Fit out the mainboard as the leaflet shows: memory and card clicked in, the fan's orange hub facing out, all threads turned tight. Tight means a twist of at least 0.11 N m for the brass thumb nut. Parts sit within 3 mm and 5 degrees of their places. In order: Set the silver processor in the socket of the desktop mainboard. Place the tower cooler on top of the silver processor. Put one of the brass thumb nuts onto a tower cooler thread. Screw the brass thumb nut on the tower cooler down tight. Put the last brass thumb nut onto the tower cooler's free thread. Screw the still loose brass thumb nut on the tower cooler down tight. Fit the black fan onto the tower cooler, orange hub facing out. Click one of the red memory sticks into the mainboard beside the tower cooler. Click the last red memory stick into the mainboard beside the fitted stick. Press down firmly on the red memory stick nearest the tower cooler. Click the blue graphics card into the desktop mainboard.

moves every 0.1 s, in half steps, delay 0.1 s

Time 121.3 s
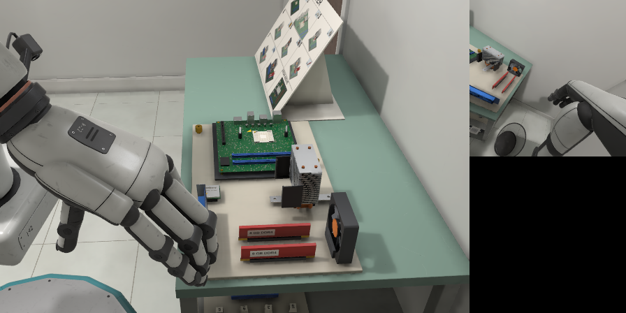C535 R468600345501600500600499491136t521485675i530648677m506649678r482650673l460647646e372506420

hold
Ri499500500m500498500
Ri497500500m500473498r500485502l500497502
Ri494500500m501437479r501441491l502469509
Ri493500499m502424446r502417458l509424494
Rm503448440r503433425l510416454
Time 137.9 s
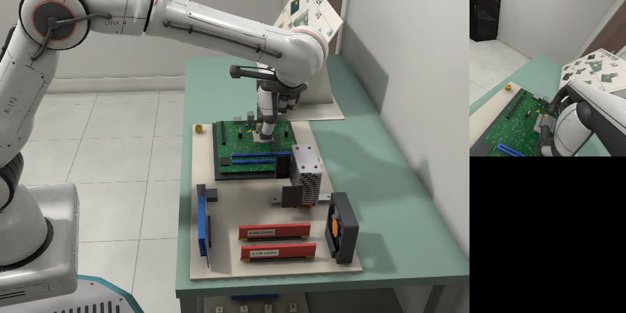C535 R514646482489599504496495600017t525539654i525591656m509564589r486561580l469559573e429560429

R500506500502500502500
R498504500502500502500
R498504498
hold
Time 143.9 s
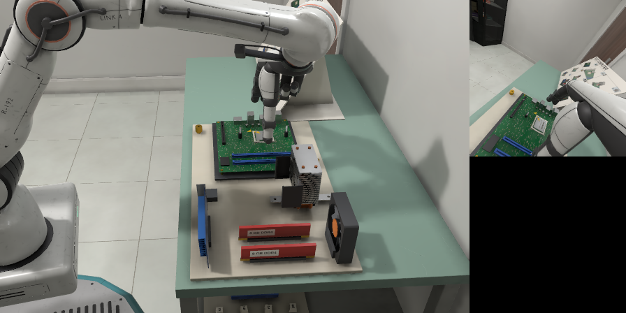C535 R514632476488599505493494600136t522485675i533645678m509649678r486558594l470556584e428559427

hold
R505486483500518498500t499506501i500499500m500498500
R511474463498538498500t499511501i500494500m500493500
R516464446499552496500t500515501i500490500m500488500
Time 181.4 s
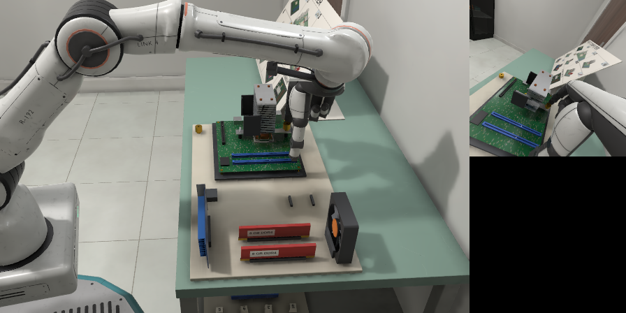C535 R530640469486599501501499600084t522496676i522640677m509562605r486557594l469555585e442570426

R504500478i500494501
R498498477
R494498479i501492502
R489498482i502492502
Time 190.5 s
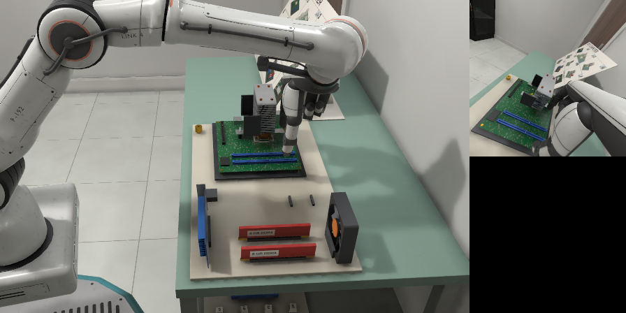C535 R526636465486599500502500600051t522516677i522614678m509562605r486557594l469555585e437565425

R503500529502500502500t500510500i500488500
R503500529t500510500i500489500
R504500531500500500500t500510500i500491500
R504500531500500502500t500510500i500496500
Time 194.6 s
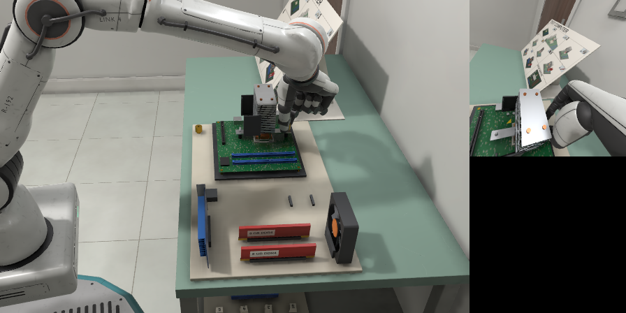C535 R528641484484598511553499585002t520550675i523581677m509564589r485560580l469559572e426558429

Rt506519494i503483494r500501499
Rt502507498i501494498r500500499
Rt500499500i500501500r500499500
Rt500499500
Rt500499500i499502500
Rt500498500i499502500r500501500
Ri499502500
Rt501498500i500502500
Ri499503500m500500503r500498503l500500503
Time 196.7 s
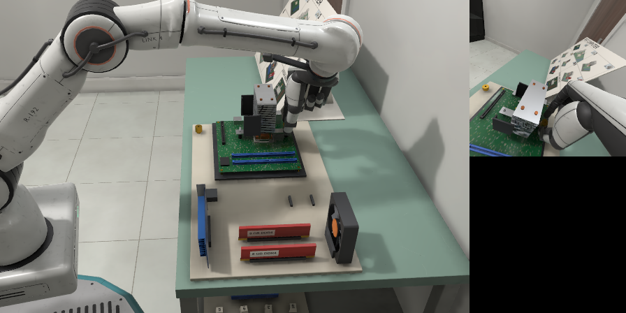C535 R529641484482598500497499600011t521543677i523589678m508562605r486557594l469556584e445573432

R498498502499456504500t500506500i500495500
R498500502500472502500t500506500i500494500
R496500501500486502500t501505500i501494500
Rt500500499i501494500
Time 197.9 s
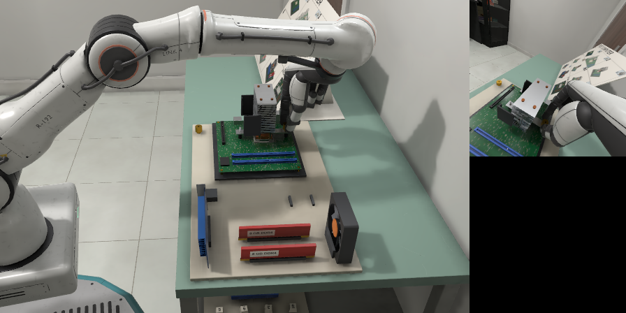C535 R528641484480598500499500600000t518551676i525581678m509562596r486557586l470557578e445574432

R499496496502564498500m500500496r499501496l500501497
R499496496503562496500t509529490m500500496r499501496l500501497
R496496497501556496500m500501496r500501497l500501497
R496496497501546496500
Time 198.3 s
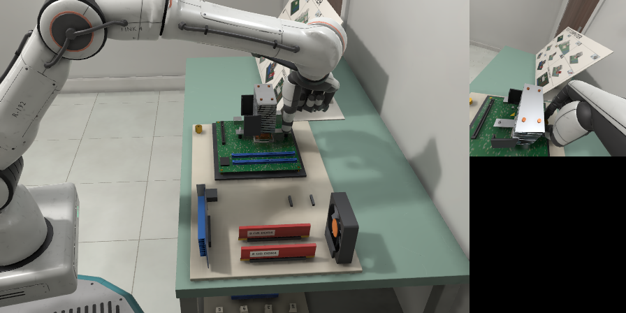C535 R528641484482598509542500591000t519551676i525581678m509562591r486558581l469559574e431561429

R498496500500528498500t509529489m500502498r500502498l500501499
hold
hold
hold
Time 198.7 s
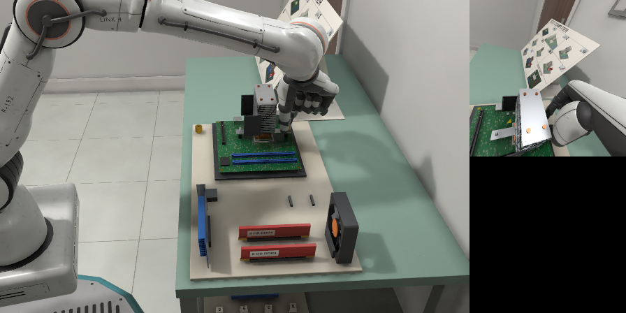C535 R528641484483598511553500585001t519550676i525581678m509564589r486560580l469560572e427558429

Rt505515495i501486495
R498496502500500498500t499500500i500499500
Rt500499500i500501500
R498498500t500499500i500502500
Rt501499500i500502500
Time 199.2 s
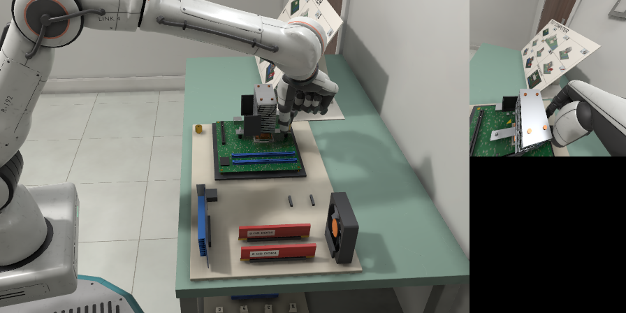C535 R528641484484598511553499585005t518548677i525583678m509564589r486560580l469560572e426558429

Rt501498500i500503500
Rt502495500i498505500m500497505r500500504l501497503
Rt503496500i498505500m500499508r500498505l500498504
Rt502498500m500496508r500496506l501497508
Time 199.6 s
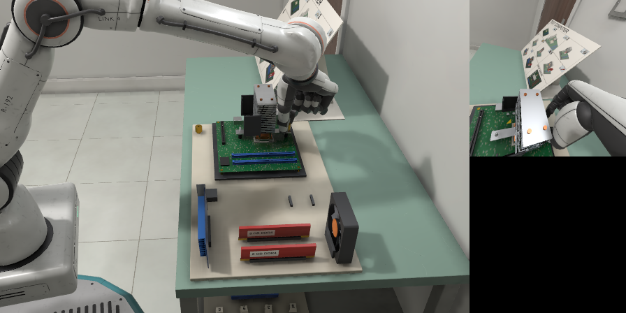C535 R528641484484598511553499585011t520543677i523588678m509562594r486559583l469557575e426558429

Ri498501500m500500509r500498508l500499505
Rm500500507
Rt501500500i499500500m500502505r500501505l501500502
Rm500501503r500500503l501500502
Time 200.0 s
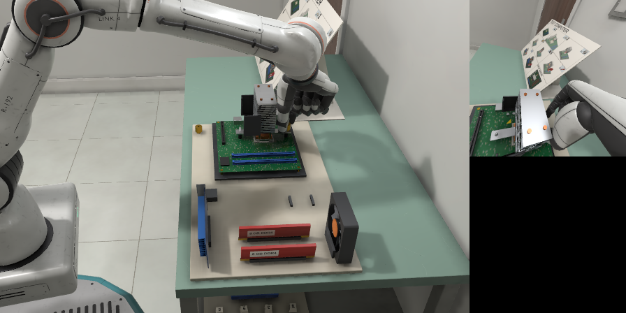C535 R528641484484598511553499585011t521543677i522590678m509562603r486557591l469556581e426558429

Rr500500503l501500502
R498498500500496500500l500500502
R498498500500492500500
R500498500500480500500l500499502
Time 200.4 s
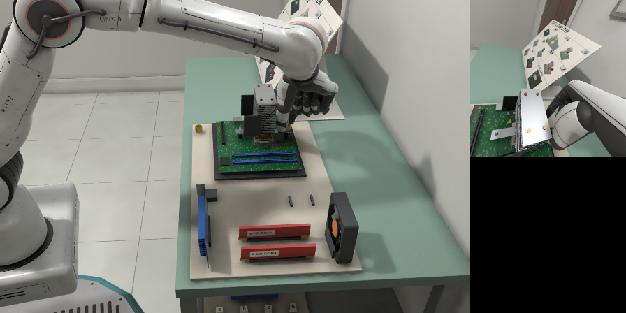C535 R528641484484598510550499586012t522543677i522590678m509562605r486557594l469556583e427558429

R500498500500458500500
R500500500500442500500
R500500502500436500500l501500500
R499498504500434502500
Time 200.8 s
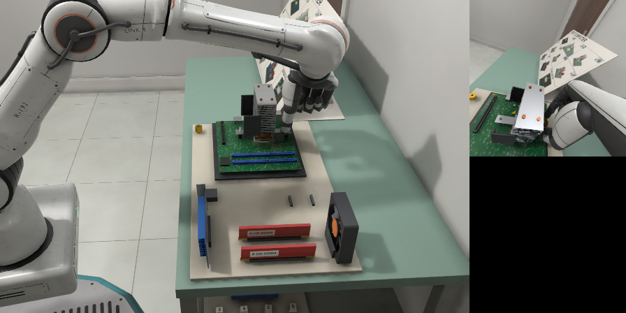C535 R529641484482598503514499599012t522543677i522590678m509562605r486557594l470555585e439568431

R497498504500440502500
R498500502502450502500t500505500i501494500
R496500501501464504500
R496500501499480504500t499505500i500494500
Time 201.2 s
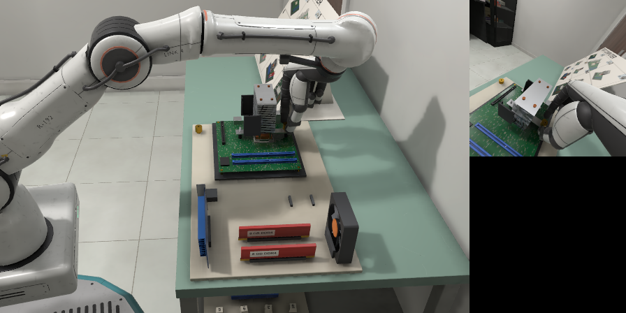C535 R528641484482598497478499598006t522547677i523585679m509562605r486557594l470555585e451581434

Rt499505500i500494500
R498498500t500500499i501494500
Rt501506498i501494498r500500499
Rt502517495i503484494m500500497r500500496l500501497
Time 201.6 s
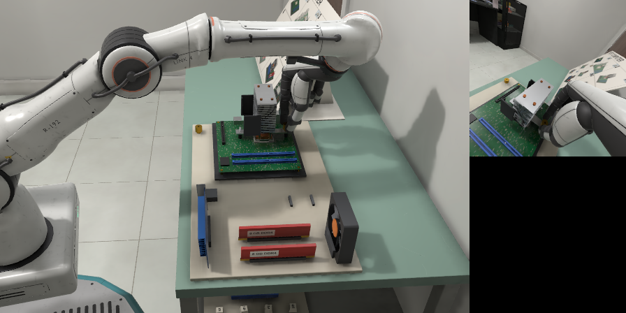C535 R528641484482598496475499597004t521547677i523581679m509562605r486557594l470555585e453584435

Rt502523493i503480492m500499495l501500496
R498498498500512500500t502515496i502487495r500500496l501501496
R498498498500530500500t502514496m500500495r500500496l501501496
R499498496500546498500t502515496i502486495m500500496r500500496
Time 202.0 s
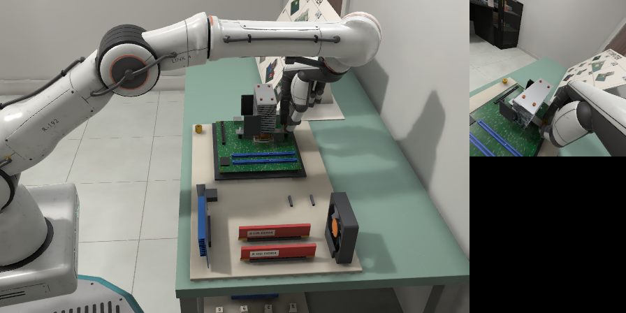C535 R528641484480598497485500599002t521548677i523581678m509562599r486557589l470557579e450580434

R499498496500558498500t502518494i502483494m500500496r500501496l500501497
R497496495500562498500t502521494i503480493m500500496r499501496l500501497
R497496495500564498500t503524492i504478491m500500496r499501496l500501497
R497498495501560496500t505526491i505475490m500500496r499501496l500501497
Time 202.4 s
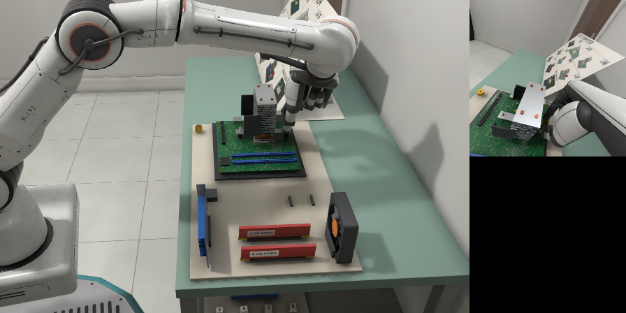C535 R528641484480598506529500596001t520549676i523581678m510562594r486558584l470558575e436565430

R497498495501550496500t505528489i505472488m500500496l500501497
R496496497501536496500m500501497r500502498
Rt506528490m500502498r500502498
R498496500500504498500
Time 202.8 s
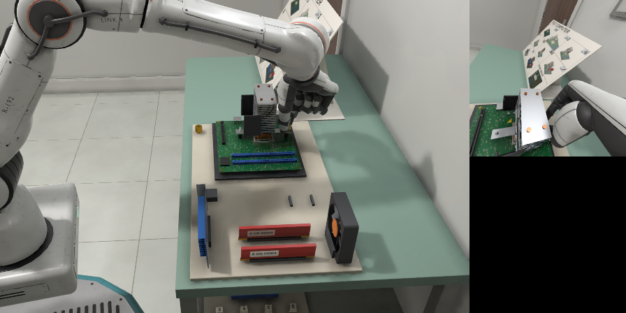C535 R528641484484598511553499585001t520550676i523581678m510563590r486560580l469559573e426558429

Rt506525491i505475490m500501499r499502499
Rt506527490i505474489
Rt505525491i504475490
Rt503519494i501481493
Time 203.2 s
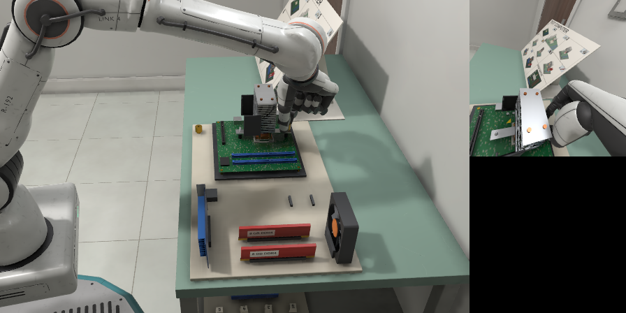C535 R528641484484598511553499585002t520549676i524581678m510564589r485561580l469559572e426558429

Rt501506498i500493498
Rt500499500i500501500r500499500
R498498500t500499500i501501500
Rt501499500i501501500
Rt501498500i500502500r500501500
Rt501495500i499507500m500499503r500500502l500499502
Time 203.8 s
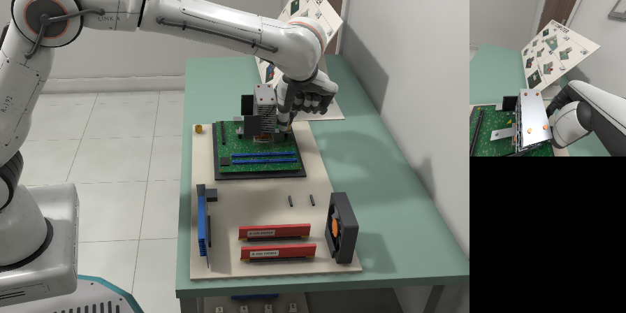C535 R528641484484598511553499585007t520546676i525583679m510564589r485560580l469559572e426558429

Rt501495500i498506500m500499508r500500505
Rt501495500m499498510r500499504l501498507
Ri498501499m499500506r500497509l501499505
Rm499501505r500498507
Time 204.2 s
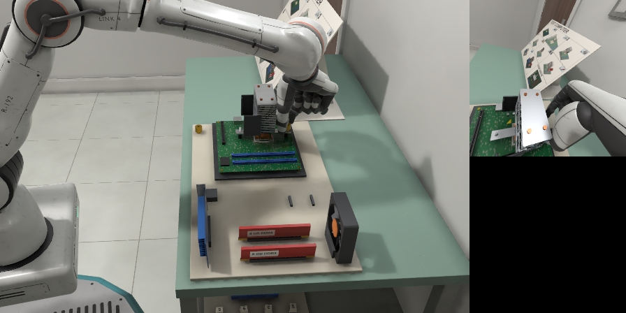C535 R528641484484598511553499585014t521541676i523589678m509562599r486559586l469557578e426558429

Rm500500503r500499506l501498504
Rm500500503r500500503l501498504
Rm500500503r500500503l501499504
Rm500500503
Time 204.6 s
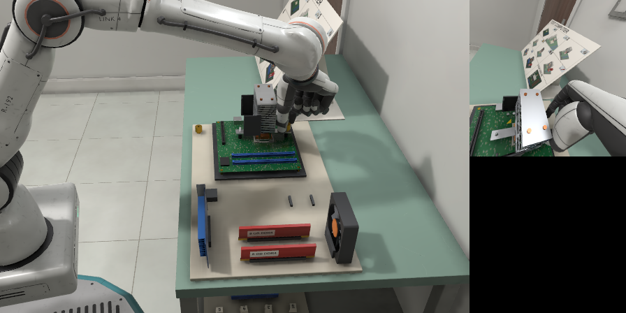C535 R528641484484598511553499585014t521541676i522590678m509563602r486557593l470555583e426558429

R498498500500496500500t501500500
R498498500500488500500m500499502l500500501
R500498500500468498500t501500501
R500498500500448498500t500501500
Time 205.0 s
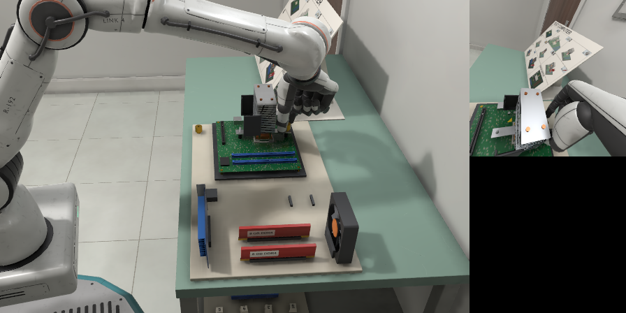C535 R528641484483598509542499591014t522541677i522590678m509562605r486557594l469555584e430560429

R502500502500438500500t499502500m499500500l501500500
R500500502500436502500
R498500502500438502500
R498498502500444502500t500502500i500499500
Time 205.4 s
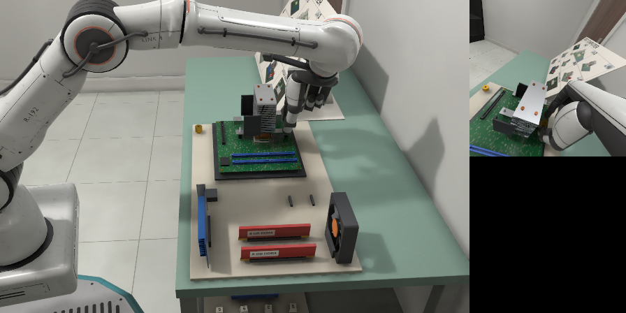C535 R528641484482598500497499600012t521542677i522590678m508561605r486557594l470555584e445573432

R497498504500458502500t500505500i501497500
R497500504500472502500i501497500
R496500499500486502500t500505500i501496500m499500500
Rt500499500i501497500
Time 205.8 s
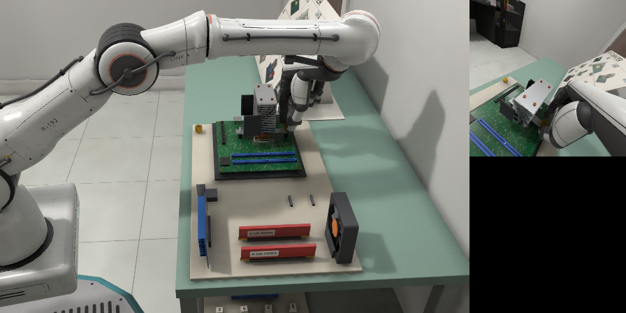C535 R528641484483598496474500597006t521547677i523587678m508561605r486557594l470555584e452583435

R498498500t500499500i500497500
Ri500497500
Ri500497500
R498498498500504500500i500496500
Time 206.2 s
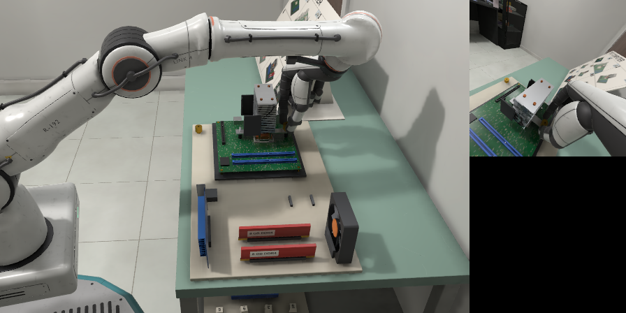C535 R528641484482598496474499597005t521546677i524583678m507561605r486557594l470555584e452584435

R498498498500520500500i500496500
R499498496500538500500t501506499i500497499r500500499
R499496494500554500500t502517495i502487495m501500496r500500496l500501497
R499498494500562498500t503526491i504477490l501500496
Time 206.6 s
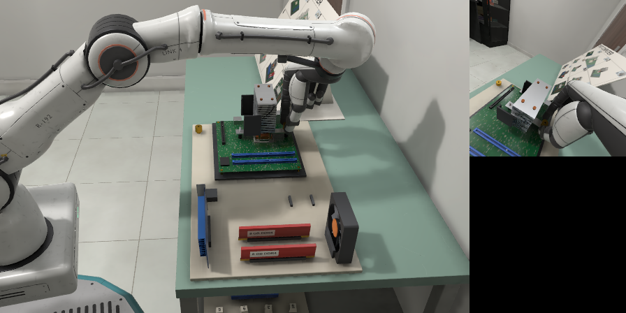C535 R528641484480598500499500600003t521548676i524581678m508562604r486557593l470555583e445574432

R499496496500564498500t504528490i504474489m501500495r500500496l501501496
R499496496503562496500i502474489m501500495r500500496l501501496
R498496498503556496500r500500496
R499494496501546496500t507527490m500500496r500501496l500501497
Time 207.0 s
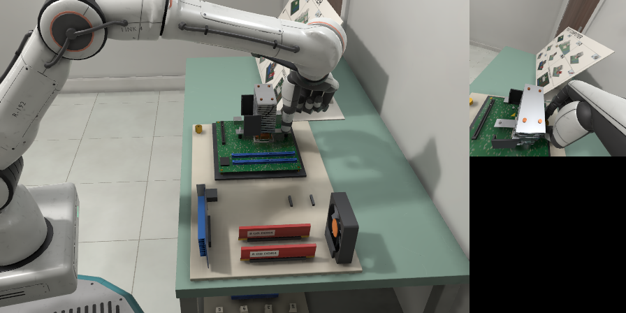C535 R528641484481598509543499590001t518549676i523580677m509562598r486557587l470557578e431561429

R501496496499526496500m500500496r500501496l500501497
hold
Rm500500496r500501496l500501497
hold
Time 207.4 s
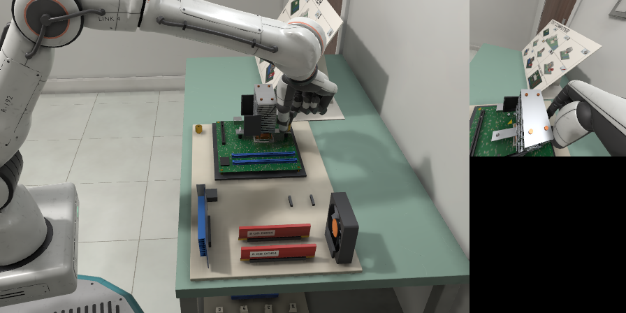C535 R528641484484598511553499585001t519549676i523580677m509562593r486558583l469558575e426558429

Rt505521494i503481493
Rt502507498i501493498m500500501r500500501l500500501
Rt500499500i500501500m500500502r500499502l500499502
R501496496t500499500
Rt500499500i499501500r500500501
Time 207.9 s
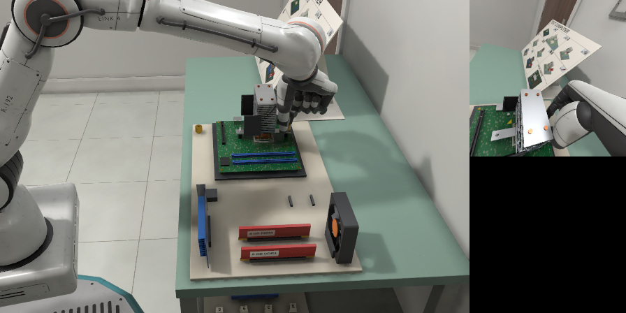C535 R528641484484598511553499585005t519546676i523582678m509562594r486558583l469558575e426558429

Rt500498500i499501500
Rt500496499i499505499m500500502r500500502l501500501
Rt501497500i499506499m500501505r500498504l501498504
Rt502499501i499506500m500501505r500497504l501497504
